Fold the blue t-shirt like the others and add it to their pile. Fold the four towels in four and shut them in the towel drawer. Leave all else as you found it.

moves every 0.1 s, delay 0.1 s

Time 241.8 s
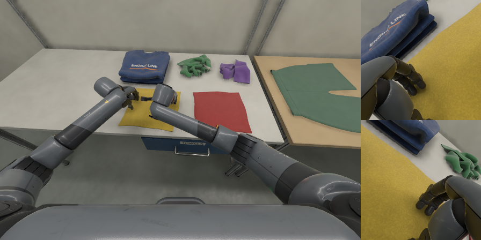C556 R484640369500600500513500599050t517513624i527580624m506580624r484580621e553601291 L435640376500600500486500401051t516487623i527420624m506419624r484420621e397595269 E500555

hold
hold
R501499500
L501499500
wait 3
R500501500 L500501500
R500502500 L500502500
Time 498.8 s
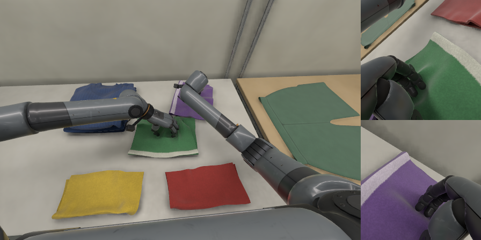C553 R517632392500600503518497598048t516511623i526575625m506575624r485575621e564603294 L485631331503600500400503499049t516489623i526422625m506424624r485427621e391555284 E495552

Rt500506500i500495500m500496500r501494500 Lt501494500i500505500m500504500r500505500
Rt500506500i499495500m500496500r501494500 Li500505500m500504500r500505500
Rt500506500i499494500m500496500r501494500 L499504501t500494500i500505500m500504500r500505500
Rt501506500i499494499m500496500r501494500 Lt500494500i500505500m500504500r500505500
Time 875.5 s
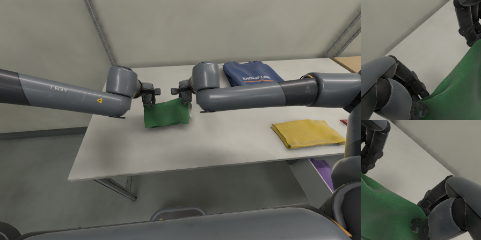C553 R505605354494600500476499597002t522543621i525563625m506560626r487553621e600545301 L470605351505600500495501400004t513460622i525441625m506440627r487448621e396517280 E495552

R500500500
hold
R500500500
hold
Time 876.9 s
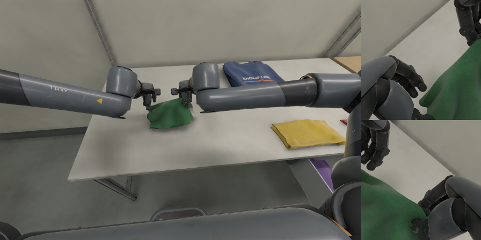C553 R505605354494600499476499597002t522543621i525563625m506560626r487553621e600545301 L470605351505600500496501400045t517484623i526423624m506423624r485423621e396517280 E495552

Li500502501
Lt500498500m500501500
hold
hold
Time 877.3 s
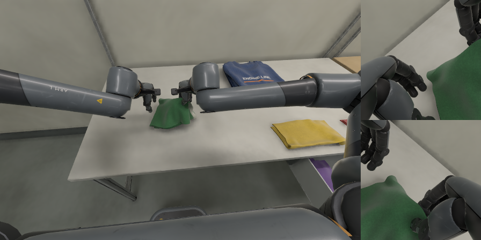C553 R505605354494600499476499597002t522543621i525563625m506560626r487553621e600545301 L470605351505600500496501400042t517483623i526424625m506424624r485424621e396517280 E495552

hold
hold
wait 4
R501500502499500499500 L499499502499500499500t500506500i501494500m500495500r499494500
R503500505498500499500 L498497505497501499500t500510500i501490500m500490500r499490500e504494500
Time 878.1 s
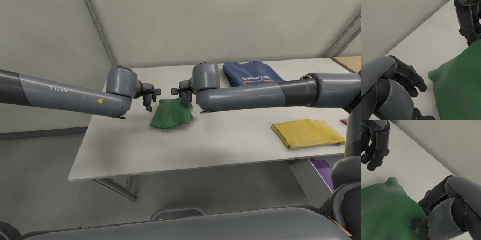C553 R505605354494600499476499597002t522543621i525563625m506560626r487553621e599544301 L470605351505600500496500400042t517482623i526424625m506424624r485424621e396517280 E495552

R505500508496500499500 L497495508496501499500e506491500
R506500511495499499500 L497494510495501498500t500506500
R506499512494499499500 L496493513494501498500i500498500
R507499513494500498500 L496493514493502498500
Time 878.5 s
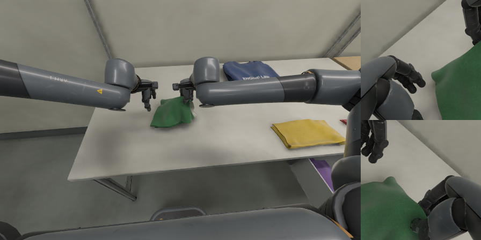C553 R507605358496600493476506597002t522543621i525563625m506560626r487553621e598543302 L468603354507599493494493400061t517492624i527415625m506414624r484414621e398514280 E495552

R507500514494500498500 L496494514493502498500
R506501515493500498500t501532482e491493506 L496494515494502498500
R505501515493500498500 L497496515494501498500
R505501514494500498500i498473488 L497498515493501498500
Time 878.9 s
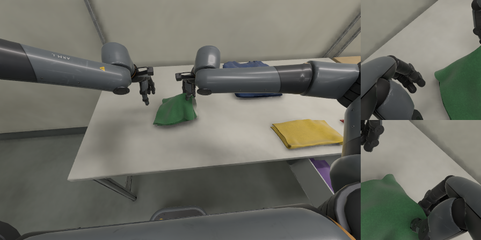C553 R510605364499598482476517596002t522543621i525563625m506560626r487553621e595541305 L467600360510598483491483402063t517493624i527414625m506414624r484414621e402513283 E495552

R504501514494500498500t501532481i498472488m500484492r500499500 L499499515493501498500
R504501515493500498500 L499500516493501498500e511505512
R503502514493500498500 L499501516493501498500e511507513
R503502514494500499500t501533481 L499500516493500498500e510510513
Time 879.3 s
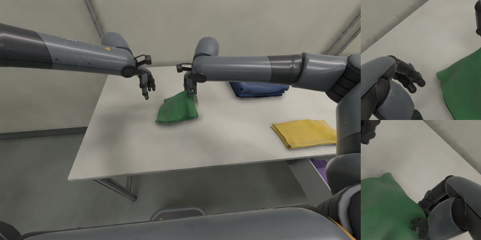C553 R512606370502596472477527593002t522542621i525562626m506560626r487552621e590541308 L466600367513595471488473404063t517493624i527414625m506414624r484414621e406515289 E495552

R502502514494499499500 L498501515493500498500e510512513
R502503514493500498500 L498501515493501498500
R502504514494500498500 L499502515494501498500
R501503512495500499500 L499502514495500499500
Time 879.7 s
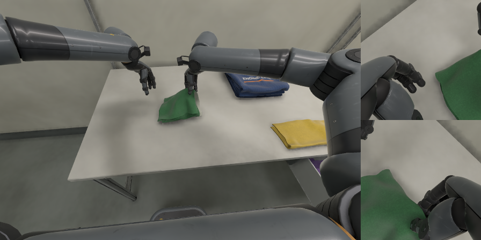C553 R513607376504593463478537590002t522542622i525562626m506559626r487552621e583542311 L466601373516591461486463408063t517493624i527414625m506414624r484414621e411521294 E495552

R501502509496500499500r500499500 L500502510496500499500
R501501506497500499500 L500501506497500499500
L499501503
hold
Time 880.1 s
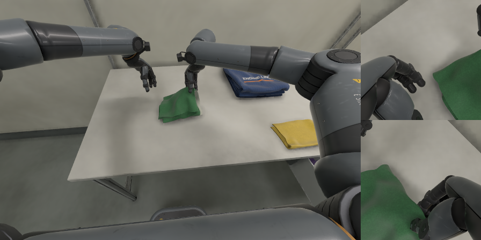C553 R513608379505590458478542588002t522542622i525562626m506559626r487551621e579543313 L466602377517588455486457411063t517493624i527414625m506414624r484414621e414525297 E495552

L500499500500500500500
hold
hold
R500497500501500500500 L499500498501499499500
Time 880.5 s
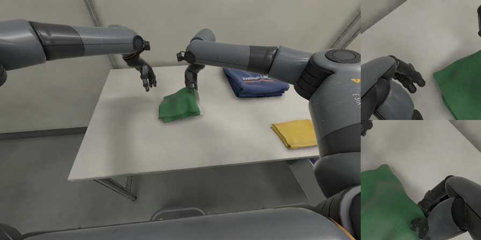C553 R513608379505591458478542588002t522542622i525562626m506559626r487551621e579543313 L466601377518588455486457411063t517493624i527414625m506414624r484414621e414525298 E495552

R500494500 L498499496502499497500
R499490499502500501500 L496498494503498496500
R499488497503500501500 L495498492503497495500
R499486496504500501500 L495497490504497493500
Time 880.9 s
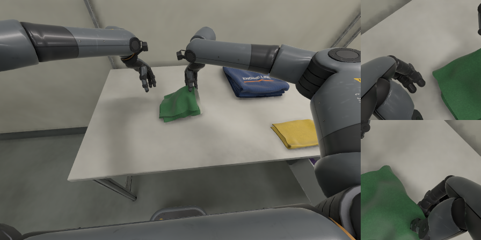C553 R513605379505592460478540589002t522542622i525562626m506559626r487551621e581542312 L465601375522588459486461409063t517493624i527414625m506414624r484414621e409524294 E495552

R499485496503500501500 L496497489504496493500
R499484496503500501500 L496498489504496493500
R499484495504500501500 L496497490505496492500e484493484
R499484495504500501500i498472487 L496498490505496492500e484495484
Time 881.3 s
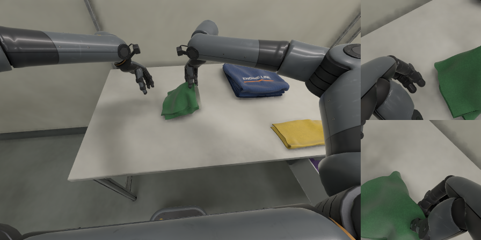C553 R513599378503594465478534591002t522542622i525562626m506559626r487551621e585539310 L463600371534588466487469406063t517493624i527414625m506414624r484414621e401522287 E495552

R499484494504500501500 L498497490505497493500
R499483494504500501500 L498498490504497493500
R498484493505500502500 L499498490504497493500
R498485492506500502500e510492493 L499498490505497493500
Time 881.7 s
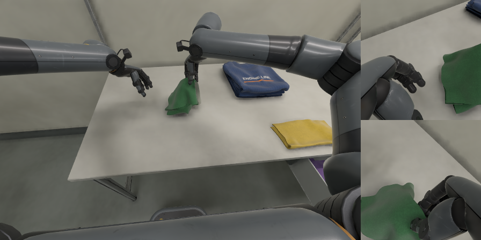C553 R512592375502596472477528593002t522543622i525562626m506560626r487551621e589536308 L463599367545586475489477403063t517493624i527414625m506414624r484414621e394521281 E495552

R498484491506499502500e510490492 L500498490505497493500
R499483490506500502500m500484492 L500497490505498493500
R498483490506500502500 L500497490505498493500
R498484489506500501500 L500497491505498493500
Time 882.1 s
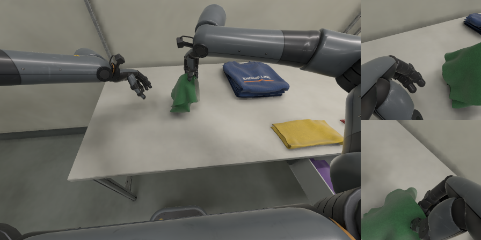C553 R511585372499598481477518596001t522543622i525562626m506560626r487551621e593532304 L463597364555582483491486401063t517493624i527414625m506414624r484414621e390521274 E495552

R498485488506500501500 L501498491505498493500
R497484488507500502500 L501498491505497492500
R497484487507499502500m500483492 L502498490504498492500
R498485488506499502500 L503499490504498493500
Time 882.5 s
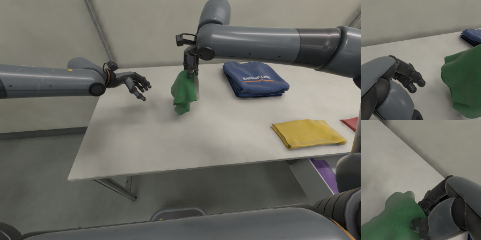C553 R510578367497600491476508597001t522543621i525562626m506560626r487551621e597530301 L463596360564577491494494400063t517493624i527414625m506414624r484414621e387521269 E495552

R498487489505500501500 L503499491504498494500
R498490491503500501500 L503499492503499495500
R498492494502500501500t502533480 L500500495502499497500
R499496497
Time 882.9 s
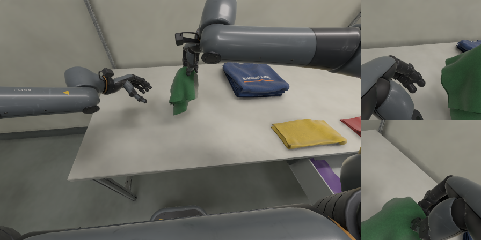C553 R509573363495600498476501597001t522543621i525562626m506560627r487551621e600529299 L465595357570572497496500400063t517493624i527414625m506414624r484414621e381529264 E495552

R501499499501500500500 L501500500500500499500
hold
L500500500
R499500499
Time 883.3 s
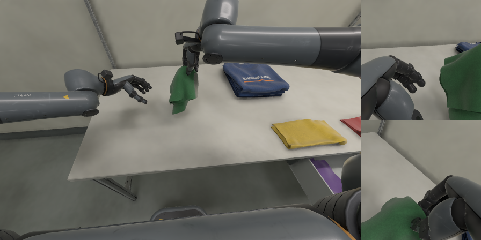C553 R509572362495600499476500597001t522543621i525562626m506560627r487551621e599529298 L465595356571571497496500400063t517493624i527414625m506414624r484414621e381529264 E495552

hold
hold
hold
hold
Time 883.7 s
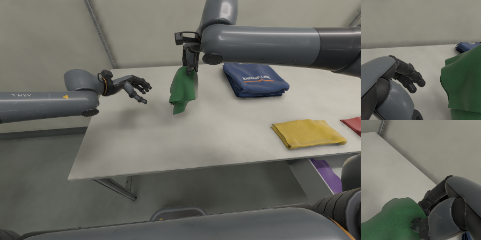C553 R509572362495600499476500597001t522543621i525562626m506560627r487551621e600529299 L465595356571571497496500400063t517493624i527414625m506414624r484414621e381529264 E495552

hold
hold
hold
hold
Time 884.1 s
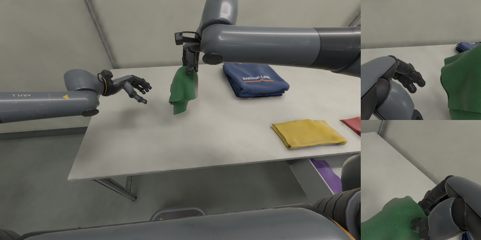C553 R509572362495600499476500597001t522543621i525562626m506560627r487551621e600529299 L465595356571571497496500400063t517493624i527414625m506414624r484414621e381529264 E495552

hold
hold
hold
hold
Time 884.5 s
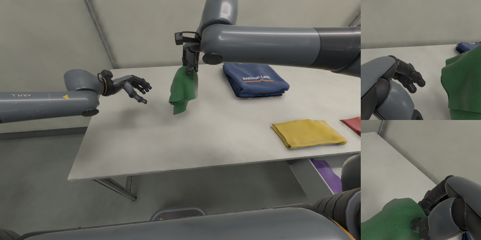C553 R509572362495600499476500597001t522543621i525562626m506560627r487551621e600529299 L465595356571571497496500400063t517493624i527414625m506414624r484414621e381529264 E495552

hold
hold
hold
hold
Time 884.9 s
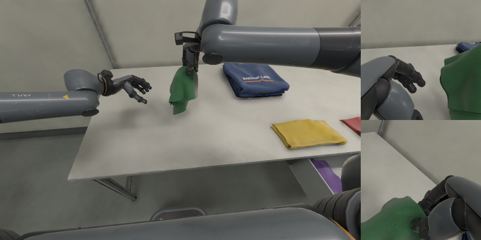C553 R509572362495600499476500597001t522543621i525562626m506560627r487551621e600529299 L465595356571571497496500400063t517493624i527414625m506414624r484414621e381529264 E495552

hold
hold
hold
hold
hold
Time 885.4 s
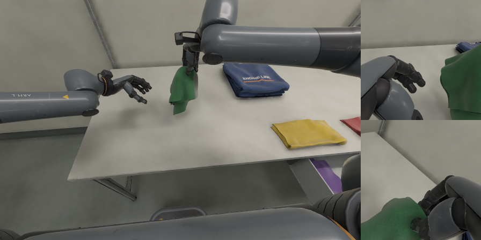C553 R509572362495600499476500597001t522543621i525562626m506560627r487551621e600529299 L465595356571571497496500400063t517493624i527414625m506414624r484414621e381529264 E495552

hold
hold
hold
hold
hold
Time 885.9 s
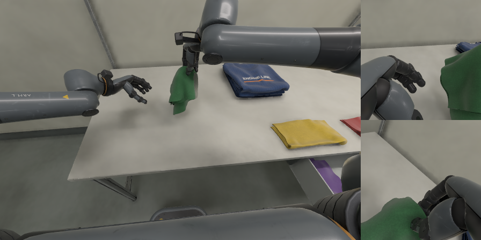C553 R509572362495600499476500597001t522543621i525562626m506560627r487551621e600529299 L465595356571571497496500400063t517493624i527414625m506414624r484414621e381529264 E495552

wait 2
R500499500500498500500 L500499500
R500499501500496500500 L500498501
R501499501501494500500 L500497501499501499500
R501499502501492500500 L501496502499502499500
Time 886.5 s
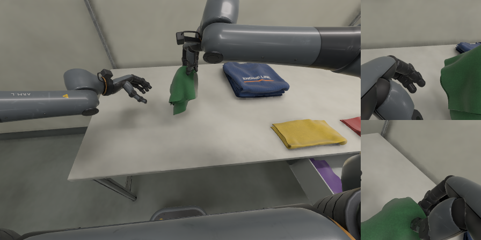C553 R509572363495600499471500596001t522543621i525562626m506560627r487551621e600529298 L465595357571570496495499400063t517493624i527414625m506414624r484414621e382526265 E495552

R501499502500490500500 L503495503499502499500e518467512
R501499502500489500500 L501495502499502499500e524462513
R501499502500489500500 L498493503499502500500e522467509
R501499501500489501500 L497494502498502500500e518477507
